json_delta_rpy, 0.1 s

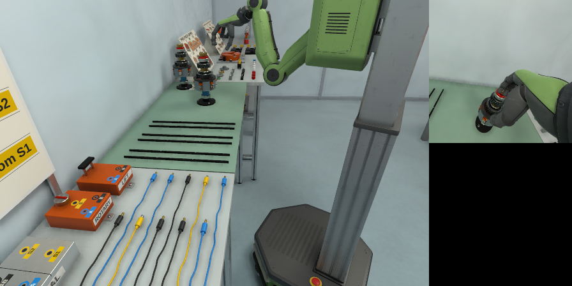R 550 -90 1099, 23 20 -95, 97 -2 23, 54, tips 15 12 124, 23 81 125, 6 82 125, -10 40 66. Base. Camera -124 899 1303, 51 -69 -51, -82 -58 -4

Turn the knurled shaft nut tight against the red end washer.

{"arm": {"position": {"x": 0.0, "y": 0.8, "z": -0.4}, "grip": 0.56}}
